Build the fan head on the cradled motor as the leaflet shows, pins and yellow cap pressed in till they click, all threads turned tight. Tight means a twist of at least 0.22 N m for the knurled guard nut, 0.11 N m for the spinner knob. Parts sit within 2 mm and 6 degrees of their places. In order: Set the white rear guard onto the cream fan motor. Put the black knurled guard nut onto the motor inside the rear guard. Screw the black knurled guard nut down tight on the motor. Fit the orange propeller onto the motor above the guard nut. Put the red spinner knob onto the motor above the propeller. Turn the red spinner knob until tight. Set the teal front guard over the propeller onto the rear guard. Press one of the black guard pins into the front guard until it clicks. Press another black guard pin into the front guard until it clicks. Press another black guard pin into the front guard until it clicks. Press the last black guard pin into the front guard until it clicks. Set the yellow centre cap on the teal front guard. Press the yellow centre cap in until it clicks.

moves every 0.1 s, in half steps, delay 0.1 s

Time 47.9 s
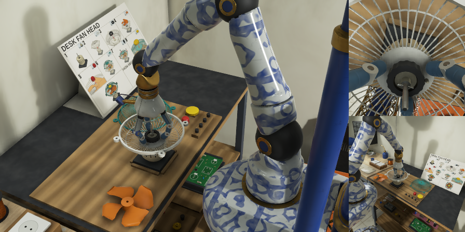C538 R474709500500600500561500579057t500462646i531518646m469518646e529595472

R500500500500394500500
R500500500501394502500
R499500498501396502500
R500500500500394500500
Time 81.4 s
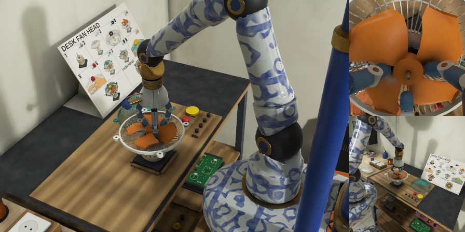C538 R477703501499600499495501600044t500469647i528517647m477513646e533592467

hold
R501480502t500503500i496497500m499501501
R503460505t500510497i488493496m510494496
R511458521504496503500t500519492i477486489m522488489
R522470540508490507500t500500501i500500501m498501501
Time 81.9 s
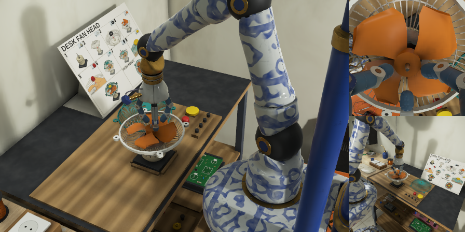C538 R478697502498600499495501600031t500475645i521513645m481511645e535591466

R528482551518480513500t500493503m490506504
R532490556528470520500
R534498555539458521500
R534504555547448519500i502501500
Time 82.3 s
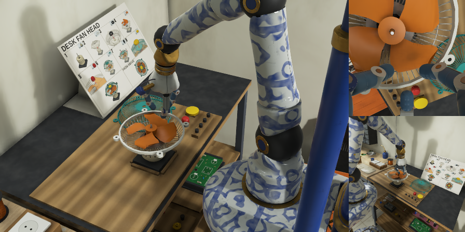C538 R484694513486598513478484596038t500473647i523514647m477513646e541588461

R533510553553442512500
R533514553556438501500
R530522552550438489500
R527530549538440477500
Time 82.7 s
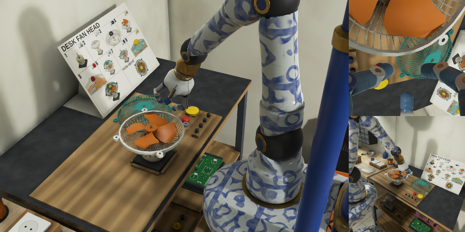C538 R490696525470587539443451566040t500472647i524514647m476514647e547587455

R524536548523438466500
R523540547510438457500
R521544543495438453500
R516546541483438453500
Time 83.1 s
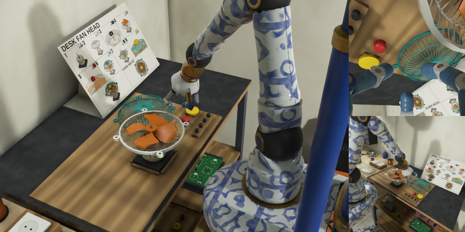C538 R496705535476590537410465526040t500472647i524514647m476514647e545589466

R515546539472442458500
R513544536469450464500
R512540532469462473500
R511536526475474481500
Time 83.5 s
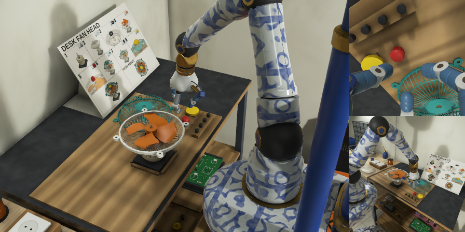C538 R500715543494599511401495491040t500472647i524514647m476514647e546599488

R506534517484486490500
R504530509
R502520504
R501506502502500499500
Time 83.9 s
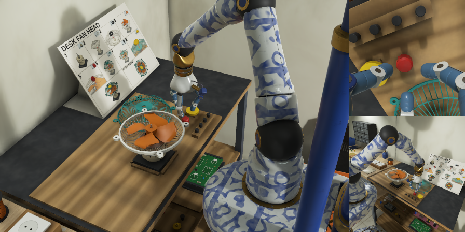C538 R501721546500600500402500482040t500472647i524514647m476514647e545608500

R500500500
R500500500500500500500
R500504500
R503522501
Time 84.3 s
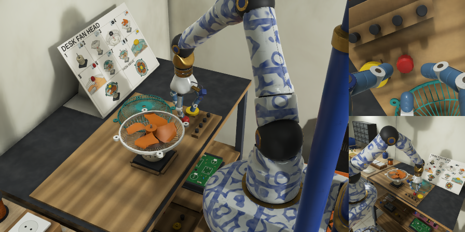C538 R501722546500600500402500482040t500472647i524514647m476514647e545609500

R504540500
R504546500
R502538499
R500524500
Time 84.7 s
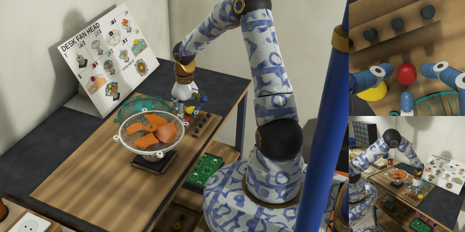C538 R502730546500600500402500482040t500472647i524514647m476514647e544612503

hold
hold
Rt500503500i498499500m502499500
Rt500505500i496497500m504497500
Rt500505500
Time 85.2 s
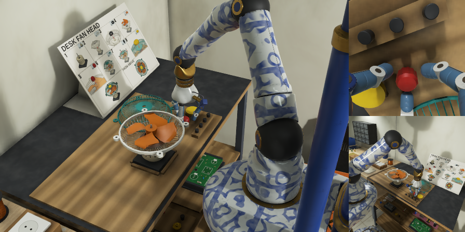C538 R502732546500600500402500482040t500473647i524514647m476514647e543613505

Rt500505500i496497500m504497500
Rt500505500i496498500m504498500
Ri496498500m504498500
Rt500504498i495497498m505497498
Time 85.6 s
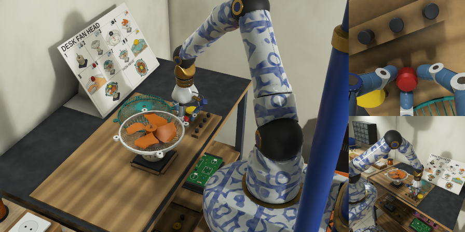C538 R502732546500600500402500482028t500479647i520511647m481511647e543613505

Rt500512495i485492493m514492493
Rt500517491i479488487m521488487
Ri479488487m521488487
Ri480489489m521488488
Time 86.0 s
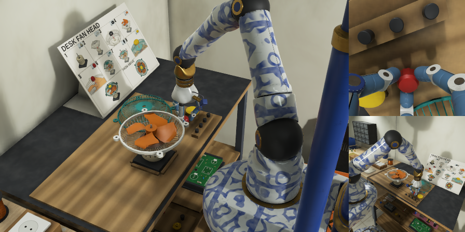C538 R502732546500600500402500482021t500483646i516509646m483510646e543613505

hold
Rt500516492i479489488m522487487
R499496498
R498478496
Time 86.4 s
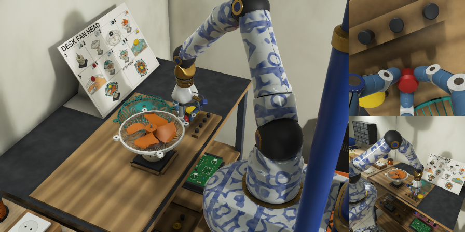C538 R502732546500600500402500482020t500483645i516509646m483510646e543613505

R496454493500498500500t500515492i480490488m521488487
R489432479500488500500
R480420463500474500500
R472412453500450500500
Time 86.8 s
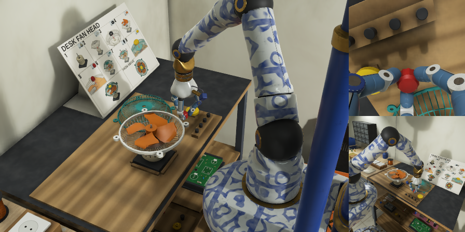C538 R501723544500600501402500478020t500483645i516509646m483510646e545608500

R470408448500428500500e523462457
R469406446500410500500
R468410444500400500500
R464414437500394500500
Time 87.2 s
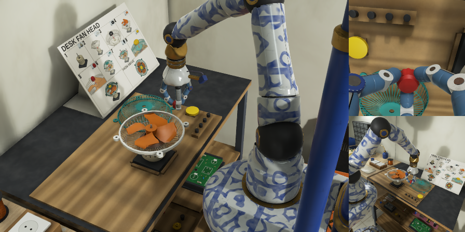C538 R494704533500600501423501436020t500483645i516509646m483510646e549600490

R461422430500392500500
R455444422498392501500
R448466414498394501500
R450484413500406500500
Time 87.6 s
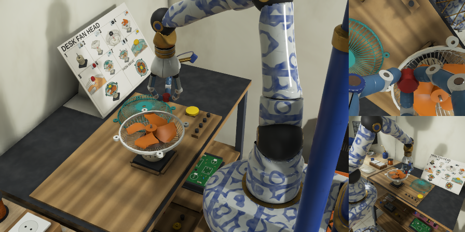C538 R486688519499600501491501400020t500483645i516509646m483510646e551595481

R456494421500420500500
R465500439498444501500e492510515
R473500455498466501500
R486498476498484501500
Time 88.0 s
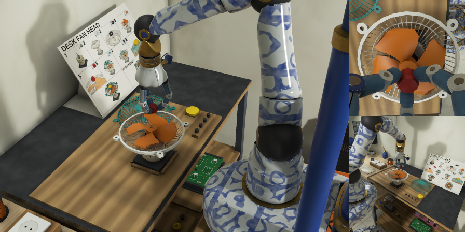C538 R476687503500600501547501412020t500483645i516509646m483510646e549595482

hold
R500500500t500515493i479490488m521487487
hold
R499502498
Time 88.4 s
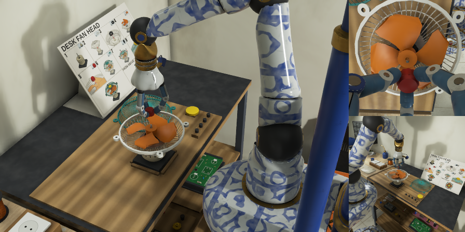C538 R474686500499600500554500416020t500483645i516509646m483509646e549595482

R490512489497504499500
R480522478495508498500t500514493i480491489m520488488
R473530469493512495500
R471536465492514493500i481491490m520489489
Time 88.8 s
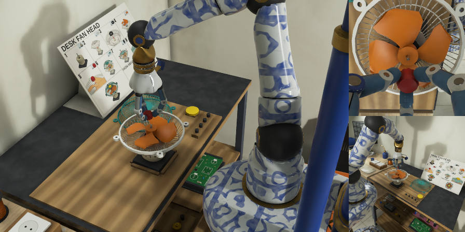C538 R472689498500600498551498414021t500483646i516509646m483509646e546597484

R474540470493512495500
R479542477494510496500
R488536486
R496528496t500513494i482492490m519489489
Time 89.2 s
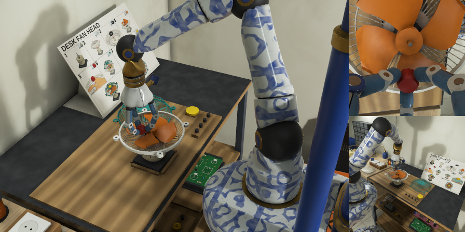C538 R467697491504600493543492410021t500483646i516509646m483509646e538601489

R499514503
R498504505
R496500506
R496500506
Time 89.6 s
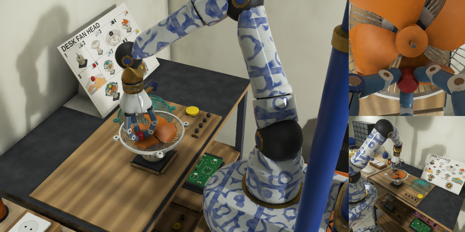C538 R466701491504600492542491410021t500483646i516509646m483509646e536603491

R496500506
R498500505
hold
hold
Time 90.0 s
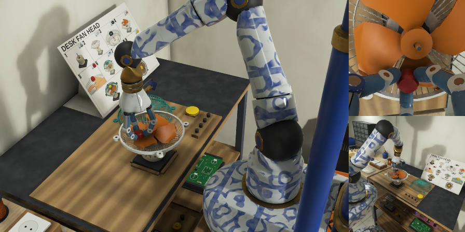C538 R465701492504600492542491410021t500483646i516509646m483509646e536603491

R500498500
hold
R500496500
R502478499t499512494m519490489
R506460504501498502500
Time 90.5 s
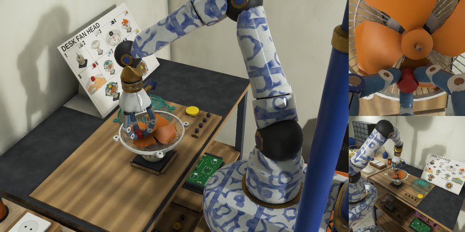C538 R465701493504600492542492410021t500483646i516509646m483509646e536603491

R522454518506492504500
R537458531509486504500t499513494m520490489
R542468535509484504500
R537478533509486504500
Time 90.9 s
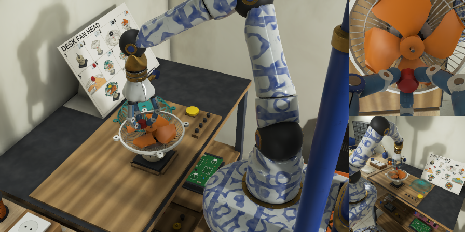C538 R470692496502600496548496412021t500483646i516509646m483509646e542598486

R521490521
R506496508
hold
R500500500
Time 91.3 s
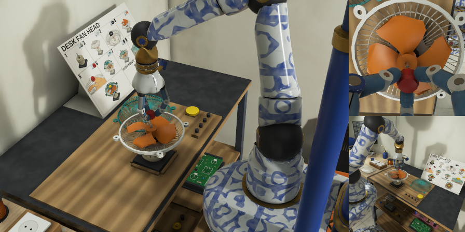C538 R475689500500600500553500415021t500483646i516509646m483510646e548596483

R502502499
R500512500502500499500
R498524501504500498500
R498528501
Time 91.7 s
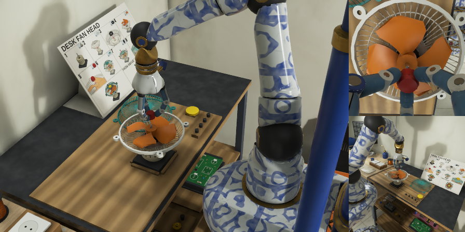C538 R475691500500600500553500415021t500483646i516509646m483510646e547596483

R499522498
R500512500500500500500t499512494m519490489
hold
R500500500
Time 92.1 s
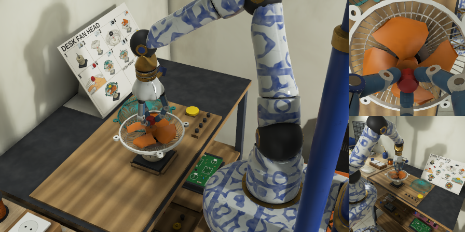C538 R475695501501600501553501415021t500483646i516509646m483510646e545597485

hold
Rt499512494m520489488
R500502500
R500504500500498500500
R500508500
R500510500
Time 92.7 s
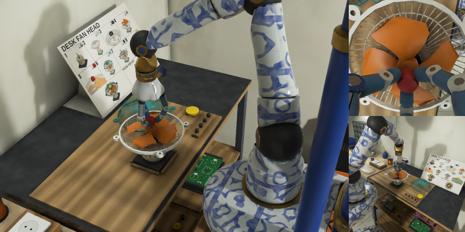C538 R474696501501600501553501415021t500483646i516509646m483509646e545598485

R500510500
R500510500
R500512500
R500512500
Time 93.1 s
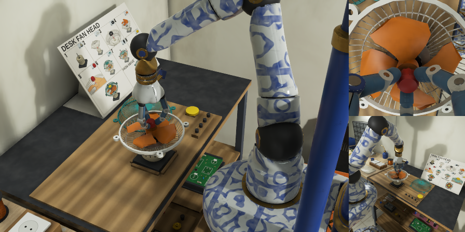C538 R474698501501600501554501416021t500483646i516509646m483509646e545598486

R500508500
R500498500t499513494i481491490m521489488
hold
hold
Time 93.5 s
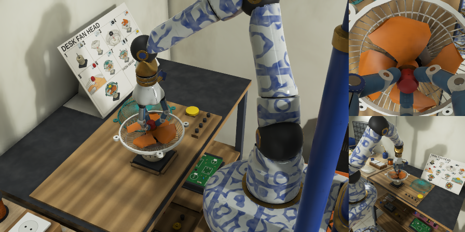C538 R474699500501600501554501416021t500483646i516509645m483509646e544598487

hold
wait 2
R501500502499534498500
R501500502499570498500
R503502501499592498500
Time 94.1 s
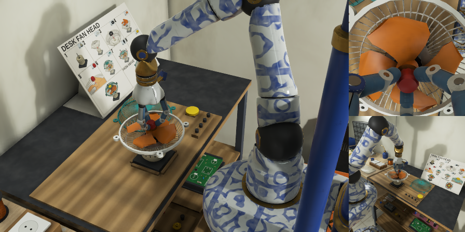C538 R475699500501600501546500411021t500483646i516509646m483509646e544598486

R503502501499604498500
R504502500499610498500
R504502498499612498500t499512494i481492490m520489489
R504502498499612498500
